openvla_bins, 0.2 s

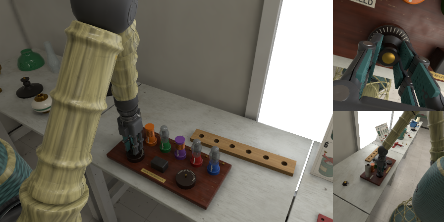R -130 140 1076, 5 79 62, 83 31 -46, 29. Camera 852, -5 -78 -62

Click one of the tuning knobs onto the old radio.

128 129 128 128 128 128 39
